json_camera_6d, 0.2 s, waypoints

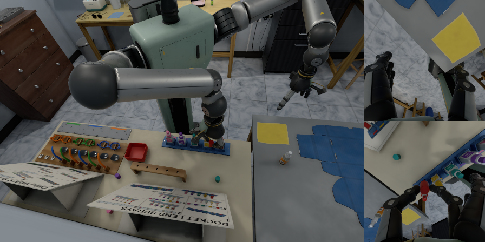R 121 86 730, 10 58 81, -69 -55 47, 17, tips 0 -17 145, 23 93 136, 0 17 147, -23 94 136. L 517 -100 839, 12 59 80, -85 48 -23, 126, tips 0 76 145, 23 -74 147, 0 -74 147, -23 -74 147. Base. Camera 1557, -12 -60 -79
{"right": {"position": [0.121, 0.086, 0.730], "rotation": [-0.721, 0.603, -0.340, -0.686, -0.552, 0.474], "gripper": 0.017, "thumb": [0.000, -0.017, 0.145], "index": [0.023, 0.093, 0.136], "middle": [0.000, 0.017, 0.147], "ring": [-0.023, 0.094, 0.136]}, "left": {"position": [0.517, -0.100, 0.839], "rotation": [0.519, 0.649, -0.557, -0.847, 0.479, -0.230], "gripper": 0.126, "thumb": [0.000, 0.076, 0.145], "index": [0.023, -0.074, 0.147], "middle": [0.000, -0.074, 0.147], "ring": [-0.023, -0.074, 0.147]}, "base": [0.000, 0.000, 0.000]}

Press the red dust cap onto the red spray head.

{"right": {"position": [0.147, 0.064, 0.738], "rotation": [-0.856, 0.468, -0.220, -0.506, -0.674, 0.538], "gripper": 0.002, "thumb": [0.000, -0.015, 0.144], "index": [0.023, 0.093, 0.136], "middle": [0.000, 0.014, 0.145], "ring": [-0.023, 0.094, 0.136]}, "left": {"position": [0.516, -0.100, 0.839], "rotation": [0.519, 0.649, -0.557, -0.847, 0.480, -0.230], "gripper": 0.126, "thumb": [0.000, 0.076, 0.145], "index": [0.023, -0.074, 0.147], "middle": [0.000, -0.074, 0.147], "ring": [-0.023, -0.074, 0.147]}, "base": [0.000, 0.000, 0.000]}
